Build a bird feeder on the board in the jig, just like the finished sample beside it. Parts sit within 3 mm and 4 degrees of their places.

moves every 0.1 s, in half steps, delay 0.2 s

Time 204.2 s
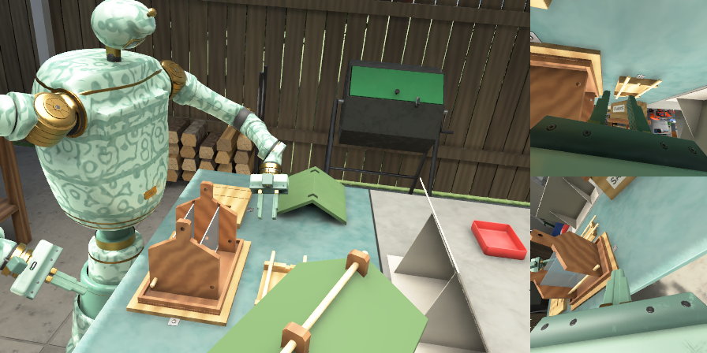C525 R418659439584553509475554420000e335567436 L518662527499567426598486486031e490623636

L589522477499498486500
L564528469499498490500
L540534461500498494500
L518538458
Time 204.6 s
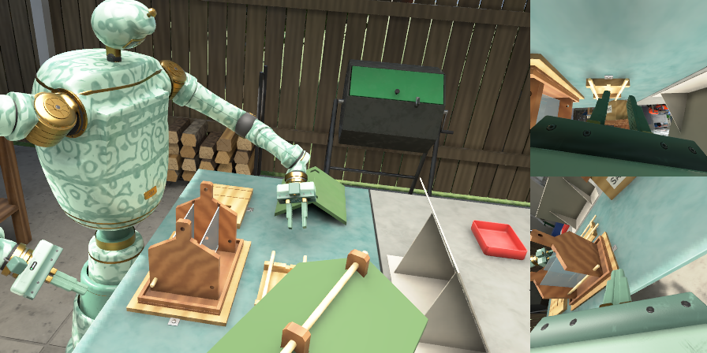C525 R418659439584553509475554420000e335567436 L540666523506566425596476486031e493624624

L506536459
L500528469
L499516482
hold
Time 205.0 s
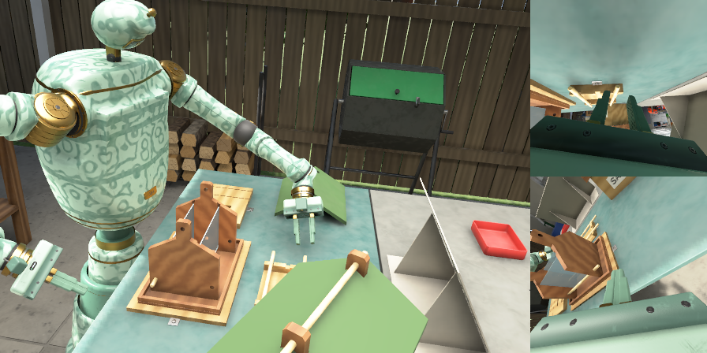C525 R418659439584553509475554420000e335567436 L544673514507566425596475487031e493627611

L500502498
hold
L498500500
hold
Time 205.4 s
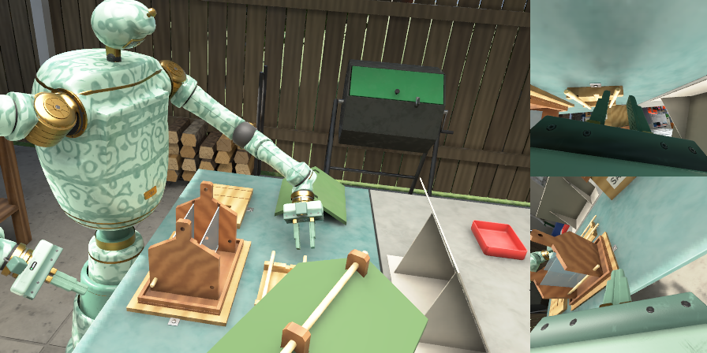C525 R418659439584553509475554420000e335567436 L544675513508566425596474487031e493628608

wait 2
L499502496
L500506492
L500514485
L501518479
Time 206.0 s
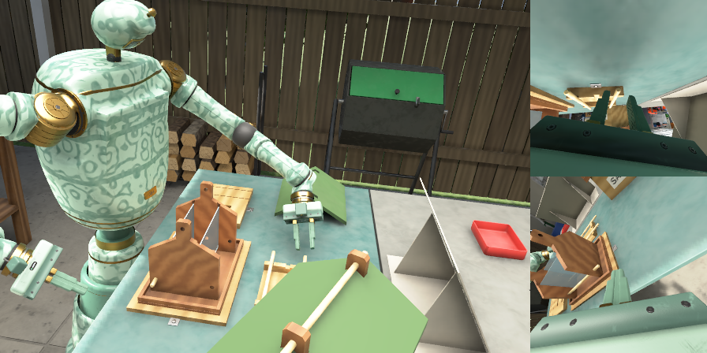C525 R418659439584553509475554420000e335567436 L543675512508566425596474487031e493628608

L498520476
L500520477
L500516484
L499508490
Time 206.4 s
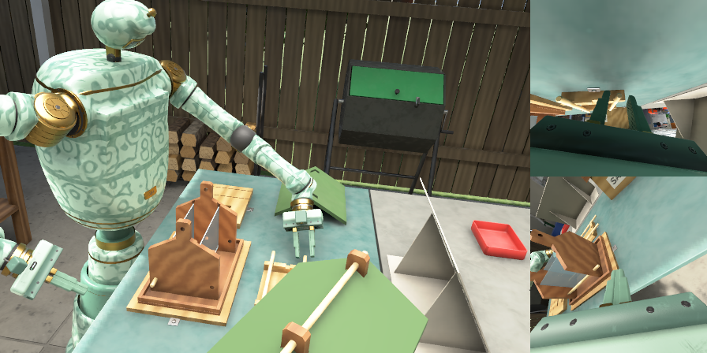C525 R418659439584553509475554420000e335567436 L544680507507566425596474487031e492629602

hold
L500500500
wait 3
L502498500
hold
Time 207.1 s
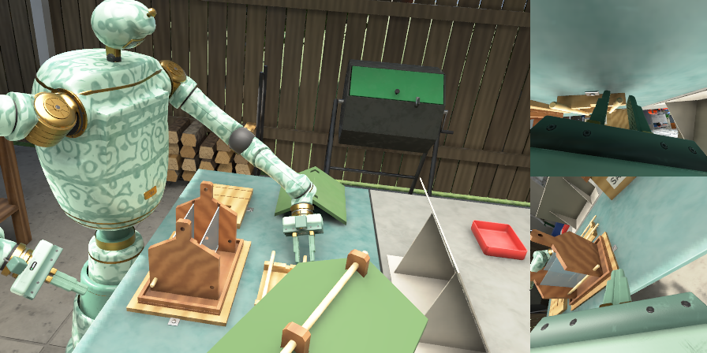C525 R418659439584553509475554420000e335567436 L544681505507566425596474487031e491629598

hold
hold
L500500500500500498470
hold
hold
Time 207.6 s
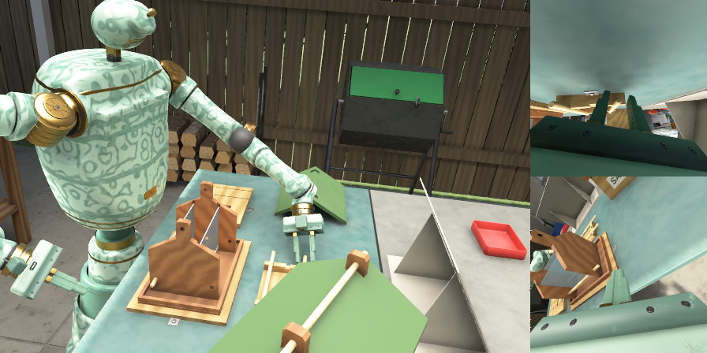C525 R418659439584553509475554420000e335567436 L544681505507566425596474487031e491629598

L500498502
hold
hold
hold
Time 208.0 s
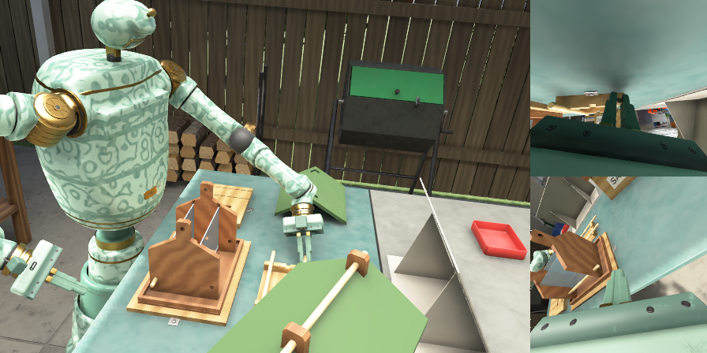C525 R418659439584553509475554420000e335567436 L544681505508566425596473487009e491629598

L498494500
L498484500
L498470500498500500500
L499458504
L500448516498500500500
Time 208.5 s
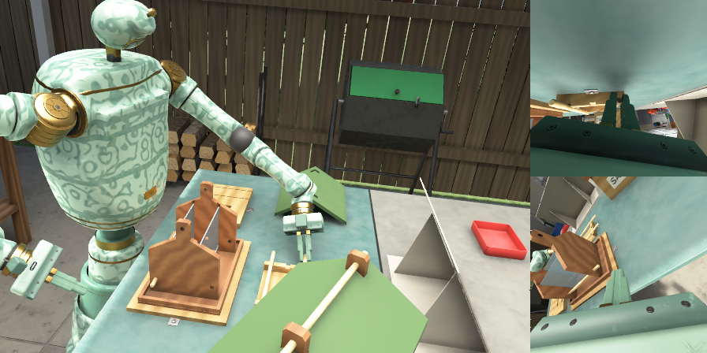C525 R418659439584553509475554420000e335567436 L544680505508566425596473487009e492629599

L498442533
L498438556
L496438575
L487446588499500502500
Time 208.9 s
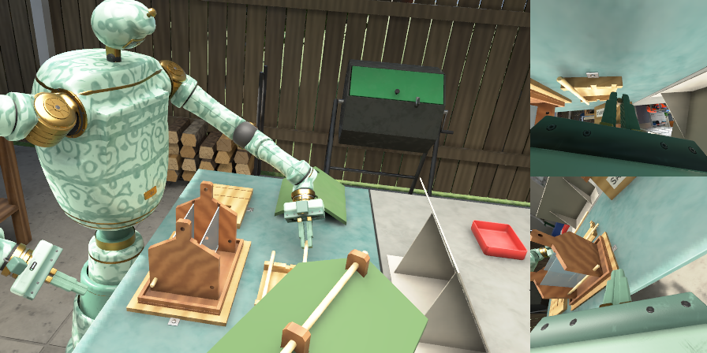C525 R418659438584553509475554420000e335567436 L544669509509565425596473488009e494626607

L477460597500500506500
L467478599500502508500
L462490602500502508500
L458498603500502508500
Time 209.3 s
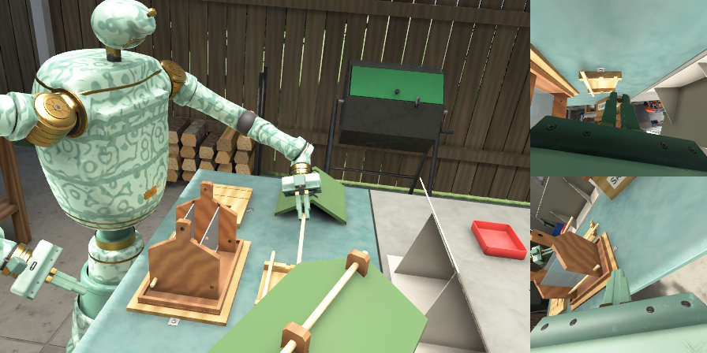C525 R418659439584553509475554420000e335567436 L541658527508565424596475489009e494622627

L454500604502502510500e462468596
L454500604502502510500
L454500604501502510500
L454498604501502510500
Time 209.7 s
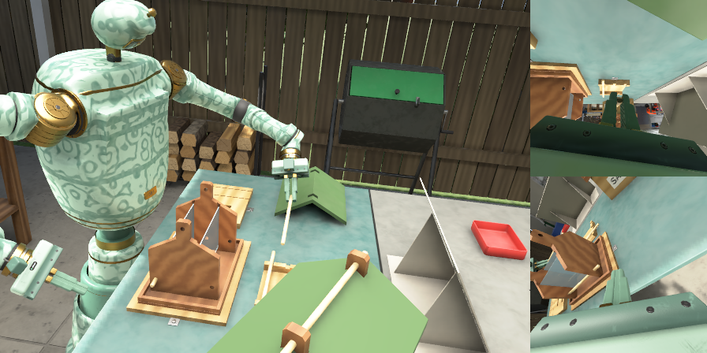C525 R418659439584553509475554420000e335567436 L532656550505566425597480489009e486617649

L454500602501502510500
L449508593501500510500
L442518581503500512500
L432534556503502512500
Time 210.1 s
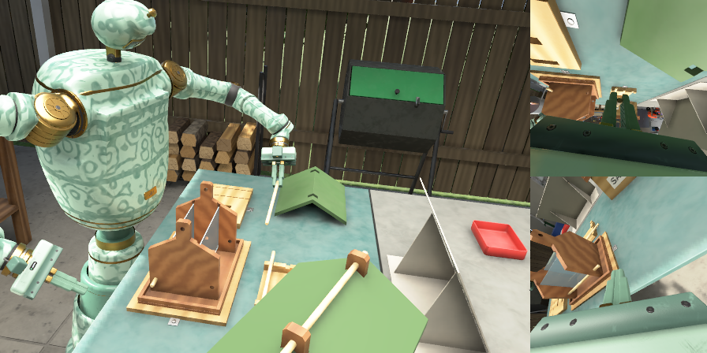C525 R418659439584553509475554420000e335567436 L522656573500567425598487488009e475607667

L426548533503502512500
R500500500 L435552512502500510500
L452548498502500508500
L470542487
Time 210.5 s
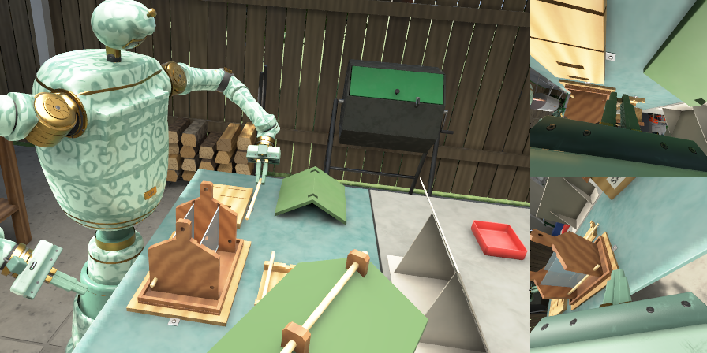C525 R418659439584553509475554420000e335567436 L507663585494568427599495488009e466597675

L485532483
L495522487
L498512492
L499504496
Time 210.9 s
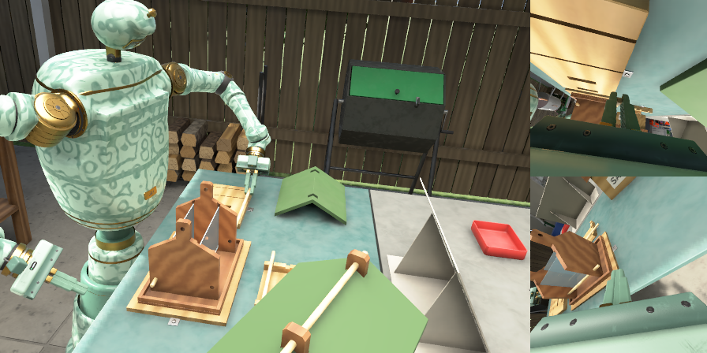C525 R418659439584553509475554420000e335567436 L500672583492568427599499487009e466601674

hold
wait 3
L500500498
L499500496
L498498492
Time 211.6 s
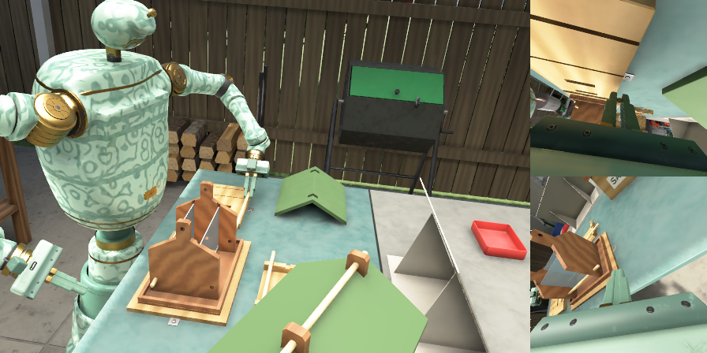C525 R418659439584553509475554420000e335567436 L500674582492568427599499488009e467603674

L498498492
L498500492
L498500490
L498498490
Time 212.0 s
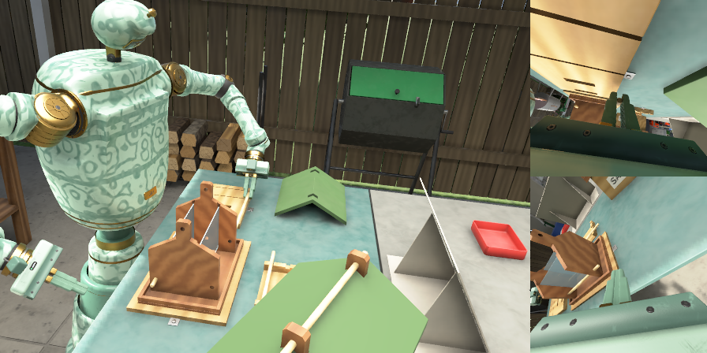C525 R418659439584553509475554420000e335567436 L500674581492568427599499488009e467604673

L498498492
L497498495
L497500495
L499500494
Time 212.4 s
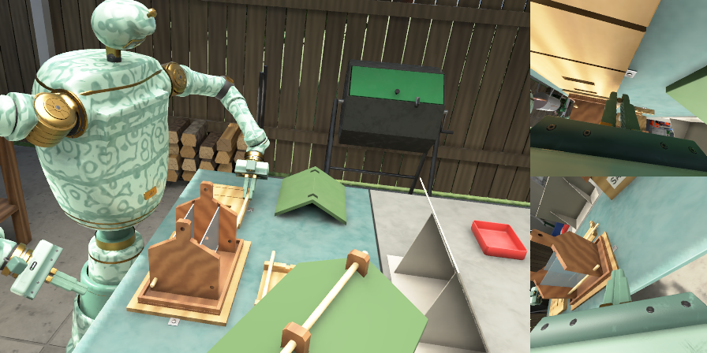C525 R418659439584553509475554420000e335567436 L499674579492568427599499488009e467605673

hold
L499500496
L499500494
L498500492
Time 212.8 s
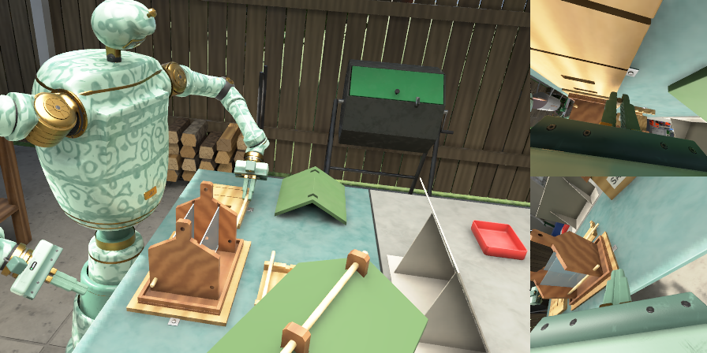C525 R418659439584553509475554420000e335567436 L499674578492568427599499488009e468605672

L500498492
L500498494
hold
hold
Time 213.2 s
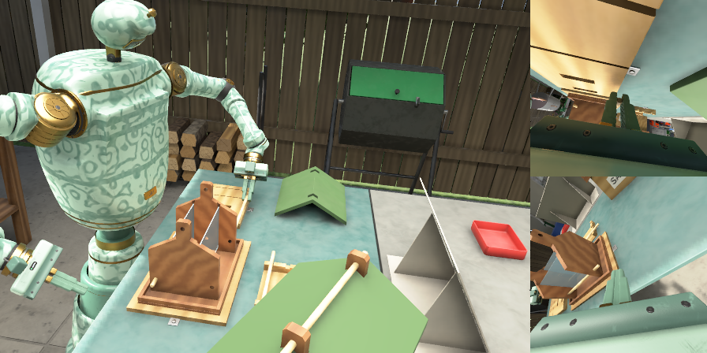C525 R418659439584553509475554420000e335567436 L499674576492568427599499488009e468606672

hold
L498500492
L496500483
L494498468
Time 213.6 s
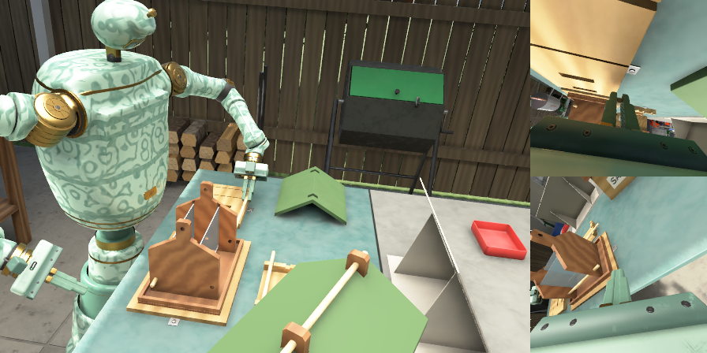C525 R418659439584553509475554420000e335567436 L499674575492568427599499488009e468607671

L494498458
L494500452e519524477
L492500452
L492498452
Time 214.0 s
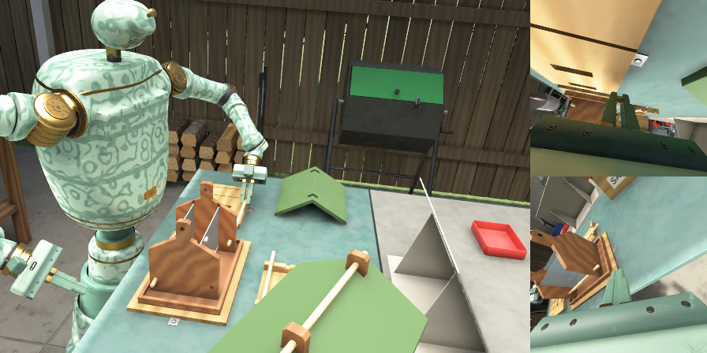C525 R418659439584553509475554420000e335567436 L498674568492568427599499487009e470611669

L492498452
L494498452
L494498452
L494498452
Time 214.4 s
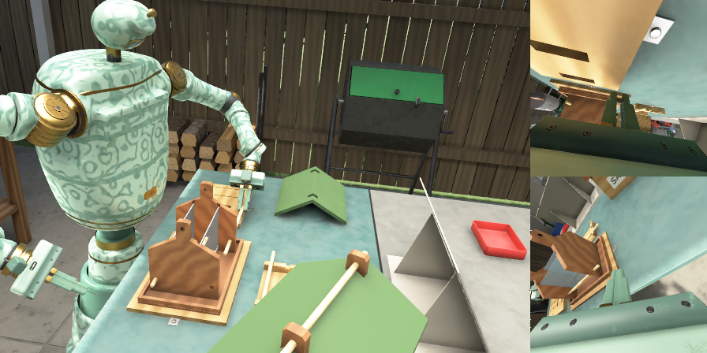C525 R418659439584553509475554420000e335567436 L496674557492568427599499487009e474617663

L492498452
L492498451
L492498452
L492498452
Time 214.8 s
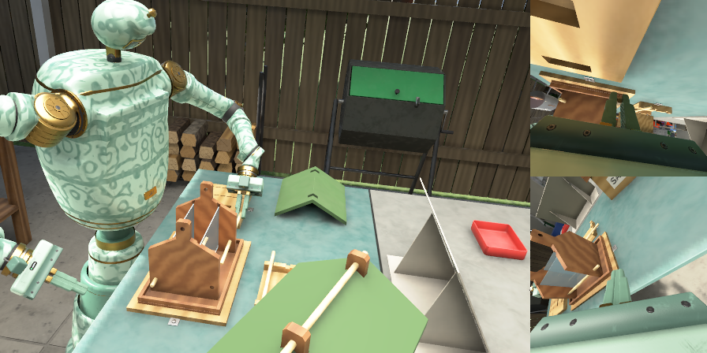C525 R418659439584553509475554420000e335567436 L495674546492568427599499487009e478623655

L492500452
L494500458
L494498467500500500500
L496498476502500500500
